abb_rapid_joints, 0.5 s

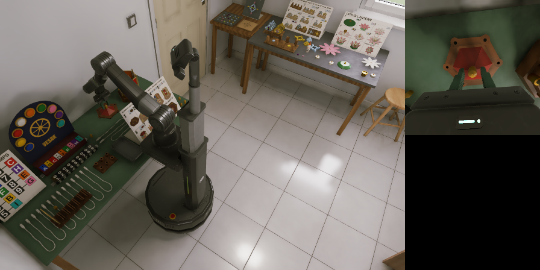R joints -2 64 69 0 48 3, 659 -45 55, 0 0 -100, -2 -100 0, 38. Torso joints 506. Base. Camera -686 750 1469, 33 -53 -78, -84 -54 1
MoveAbsJ [-2.0,64.0,68.6,-0.1,47.6,3.1], vmax, fine, tool0;
g_MoveTo 38.1;
Set_torso [505.6];
Set_base [0.0,0.0,0.0];

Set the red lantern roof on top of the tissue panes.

MoveAbsJ [-2.0,64.6,68.5,-0.1,47.0,3.1], vmax, fine, tool0;
g_MoveTo 0.1;
Set_base [0.1,0.0,0.0];
